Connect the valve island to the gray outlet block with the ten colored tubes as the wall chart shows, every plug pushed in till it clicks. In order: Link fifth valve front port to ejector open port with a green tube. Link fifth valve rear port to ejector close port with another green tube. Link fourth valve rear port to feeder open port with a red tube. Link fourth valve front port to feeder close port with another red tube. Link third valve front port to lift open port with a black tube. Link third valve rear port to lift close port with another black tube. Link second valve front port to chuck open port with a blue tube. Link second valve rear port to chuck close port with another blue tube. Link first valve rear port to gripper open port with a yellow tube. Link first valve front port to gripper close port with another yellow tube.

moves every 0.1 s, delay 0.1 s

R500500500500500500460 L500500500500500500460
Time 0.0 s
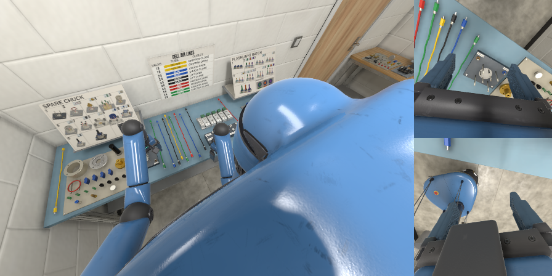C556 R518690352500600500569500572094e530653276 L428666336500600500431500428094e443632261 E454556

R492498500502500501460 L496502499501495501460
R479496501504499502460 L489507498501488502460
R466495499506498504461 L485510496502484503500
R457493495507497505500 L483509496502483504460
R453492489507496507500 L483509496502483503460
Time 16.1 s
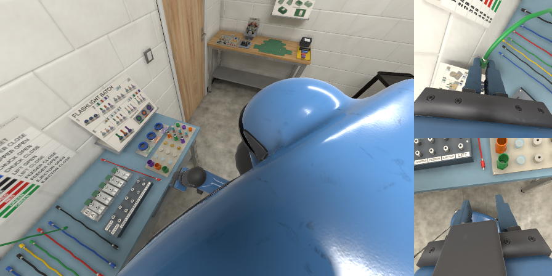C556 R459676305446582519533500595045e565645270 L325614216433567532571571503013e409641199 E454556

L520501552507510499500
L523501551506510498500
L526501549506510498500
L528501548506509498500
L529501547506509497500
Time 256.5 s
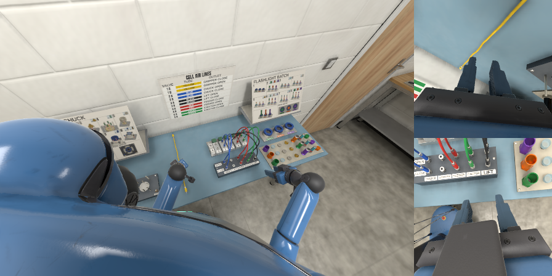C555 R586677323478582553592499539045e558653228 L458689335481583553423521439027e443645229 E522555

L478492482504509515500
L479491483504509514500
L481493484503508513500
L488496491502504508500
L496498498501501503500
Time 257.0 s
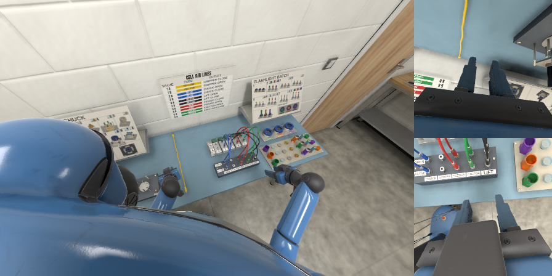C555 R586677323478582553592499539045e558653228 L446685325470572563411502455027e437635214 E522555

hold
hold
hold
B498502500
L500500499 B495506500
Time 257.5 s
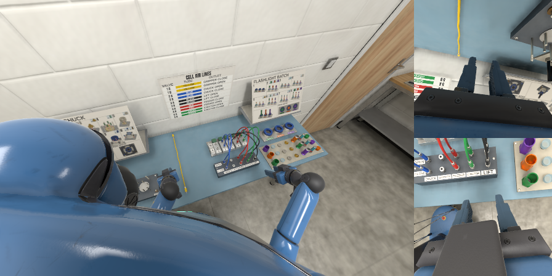C555 R586677323478582553592499539045e558653228 L445685325469571564410500456027e436634213 E522555

B491511500
B487515500
R497498499500500500500 B483519500
B480522500
B477526500
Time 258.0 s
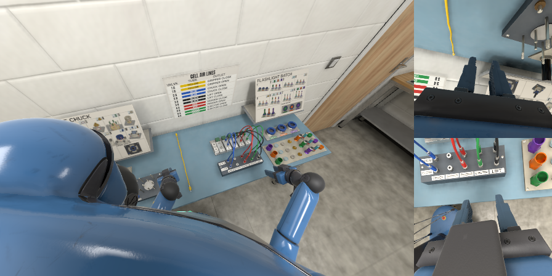C555 R586677323478582553592500539045e557653228 L445685325469571563410500456027e436634213 E522555

B475528500
B473531500
B471533500
B469535500
B468536500
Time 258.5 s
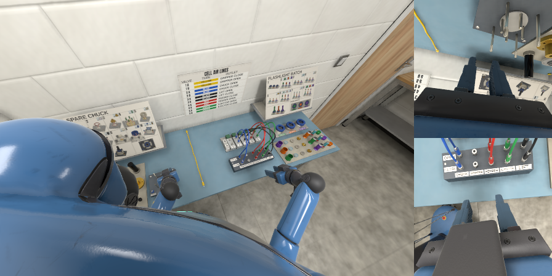C555 R586677323478582553592500539045e557653228 L445685325469571563410500456027e436634213 E522555

B467537500
R500500500 B467538500
B467537500
B468536500
B470534500
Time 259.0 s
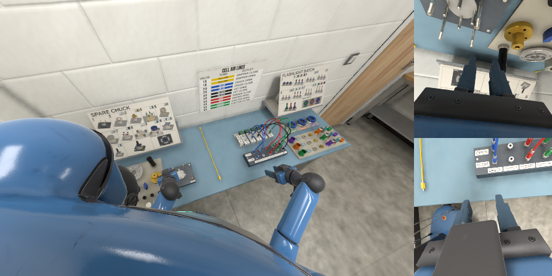C555 R586677323478582553592500539045e558653228 L446685325469571564410500456027e436634213 E522555

B472533500
B473531500
B475528500
B478524500
B481521500
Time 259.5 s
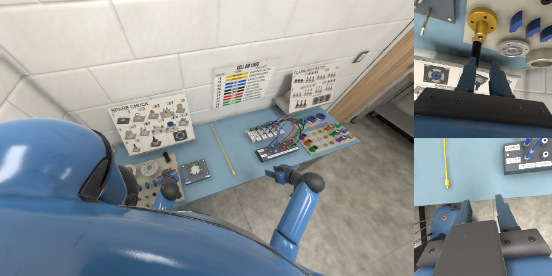C555 R586677323478582553592500539045e558653228 L446685325469571564410500456027e437634213 E522555

B485518500
B488514500
B492509500
B495505500
hold
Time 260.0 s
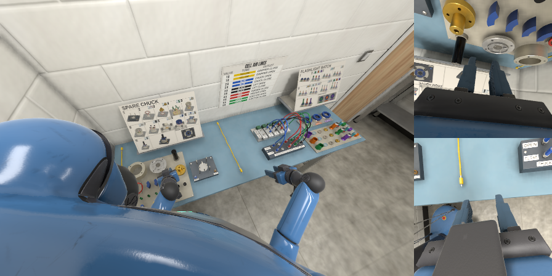C555 R586677323478582553592499539045e558653228 L446685325469571564410500456027e437634213 E522555

hold
hold
hold
hold
hold
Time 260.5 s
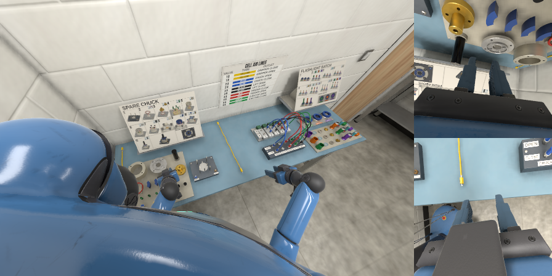C555 R586677323478582553592500539045e557653228 L445685325469571563410500456027e436634213 E522555

L502499513500499500500
L506498528500498500500
L508495540499497500500
L506492547497496500500
L500489549495496501500
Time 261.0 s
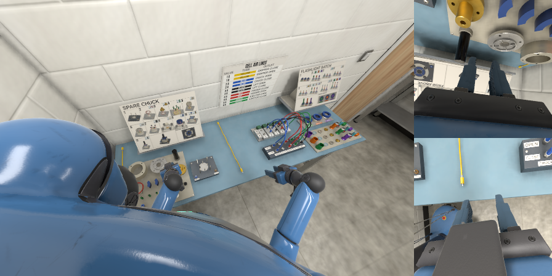C555 R586677323478582553592500539045e558653229 L448684336467571562412500453027e442642224 E522555

L491488547494497502500
L475489536491496502500
L460493522487496502500
L452500506486497501500
L449507493487497500500
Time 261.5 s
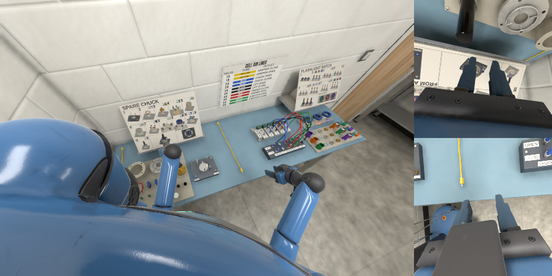C555 R586677323478582553592500539045e558653228 L438679357461579548415490448027e454652252 E522555

L449511486488496499500
L450513483490496497500
L451514482492497495500
L452514482493497494500
L452514482496497493500
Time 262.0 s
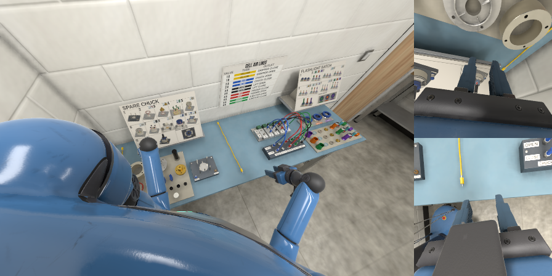C555 R586677323478582553592500539045e558653228 L410684351463589528417483446027e457653262 E522555

L452513483498498493500
L452512485501499493500
L452511489504500493500
L453509501509503494500
L457507514513505496500
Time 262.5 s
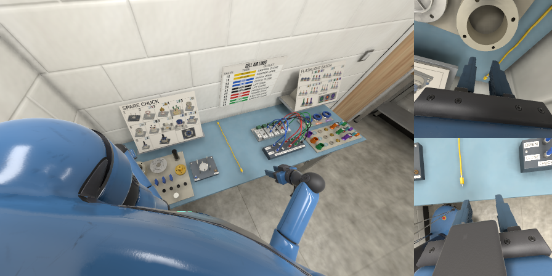C555 R586677323478582553592500539045e558653228 L383692343476593527417494445027e451653271 E522555

L463504527515506501500
L469502537515507505500
L470503541515506508500
L469505541514504510500
L469512538511502510500
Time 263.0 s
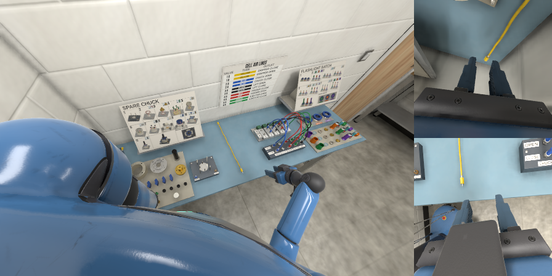C555 R586677323478582553592500539045e558653228 L362694358479582553411505455027e438651279 E522555

L472519536509501508500
L480522530505500505500
L487520523502499503500
L495512513
hold
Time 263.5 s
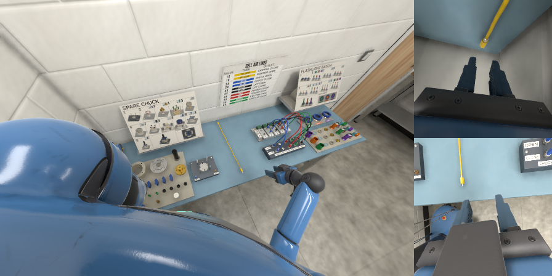C555 R586677323478582553592500539045e558653228 L348704376470571564410500457027e426645289 E522555

hold
L502500500
hold
L500502502
L498510507
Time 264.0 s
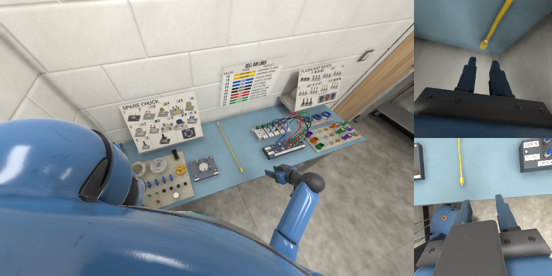C555 R586677323478582553592500539045e557653228 L347705377470571564410500457027e425645290 E522555

L496518511500499500500
L497520508
L498517503500499500500
L499512500
L500507500
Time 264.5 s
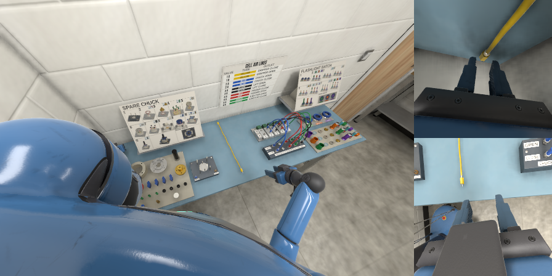C555 R586677323478582553592500539045e558653228 L346713380469571563410500456027e421641295 E522555

L500503500
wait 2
L500500499500500500474
hold
L500500500
hold
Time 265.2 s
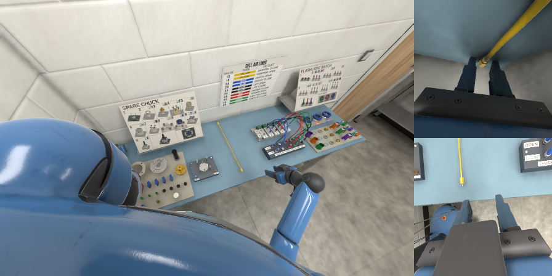C555 R586677323478582553592500539045e558653228 L346715380469571563410500456027e420640296 E522555

hold
hold
hold
hold
L501492499
L502483499
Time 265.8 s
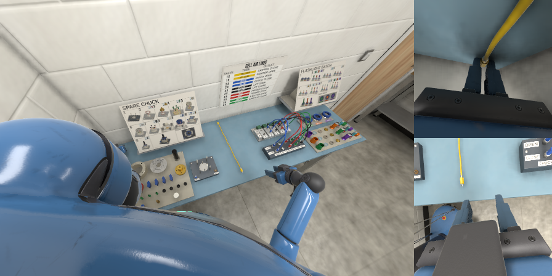C555 R586677323478582553592500539045e558653228 L346715380469571563410500456013e420640296 E522555

L503477501500500499500
L504475503500501499500
L504474507500502499500
L504473510501502499500
L503469509500502500500
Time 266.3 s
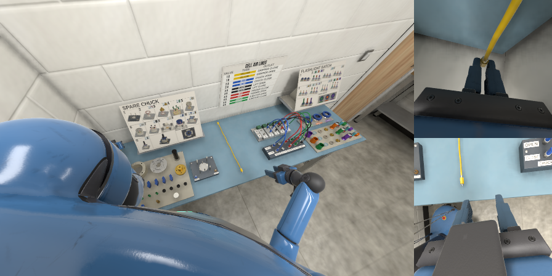C555 R586677323478582553592500539045e558653228 L348703382471571564410501457013e424643293 E522555

L503464506499502501500
L503457502498501502500
L503451499498501502500
L502448498498501503500
L501448498498500504500
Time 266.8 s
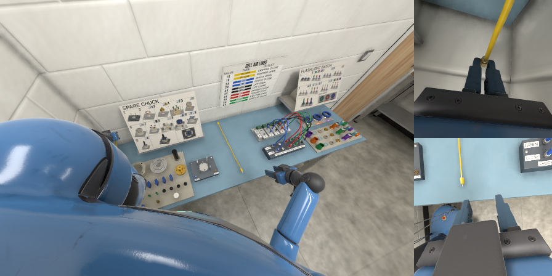C555 R586677323478582553592500539045e558653228 L350681384471572563409498460013e426644293 E522555

L501448498498500505500
L500448498498501506500
L498449496498501507500
L497449493498500507500
L497448489498499508500
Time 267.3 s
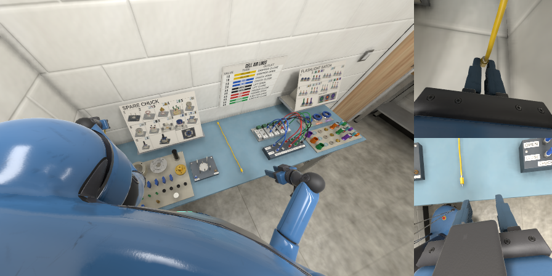C555 R586677323478582553592500539045e558653228 L350653382464571560409487461013e424642296 E522555

L496448485498498508500
L496449481499497508500
L498451478501496508500
L502452476503495506500
L505454475504495504500
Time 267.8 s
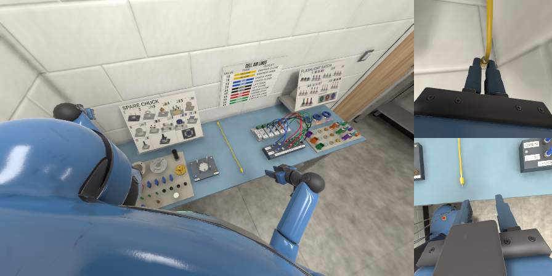C555 R586677323478582553592500539045e558653228 L349624373451565557414473457013e421640298 E522555

L510459478506496502500
L515465481508497499500
L517472486508499497500
L518477489508500497500
L520480491508501496500
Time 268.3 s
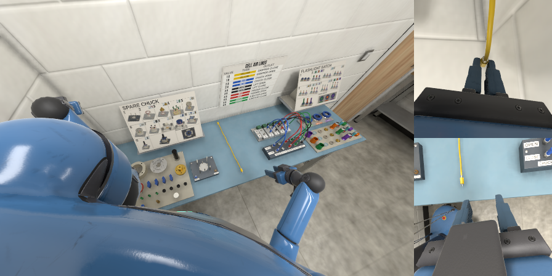C555 R586677323478582553592500539045e558653228 L355603362446557561418478448013e418638299 E522555

L522483493509502495500
L526485496509504493500
L530487498510506491500
L532491503509507488500
L533496507508509487500
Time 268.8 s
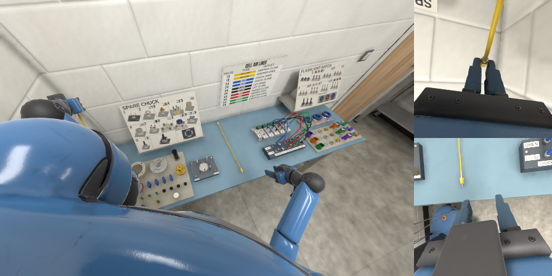C555 R586677323478582553592500539045e558653228 L369594358455551573414496450013e417639297 E522555

L533498510507510486500
L533500511506510485500
L533501510506510485500
L533501509505510485500
L534500508504510484500
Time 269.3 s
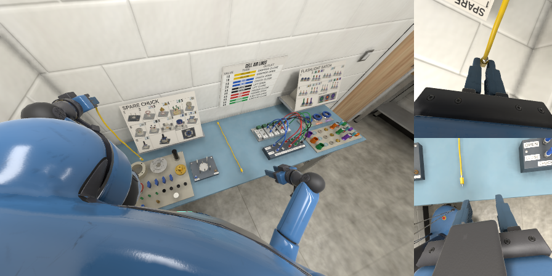C555 R586677323478582553592500539045e558653228 L387593363482549585409526466013e419640296 E522555

L532500507503510485500
L519500504501506491500
L506500501500502497500
hold
hold
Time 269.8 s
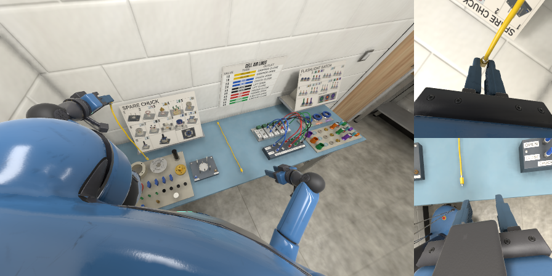C555 R586677323478582553592500539045e558653228 L400593366503547588413545479013e420640296 E522555

hold
hold
hold
hold
hold
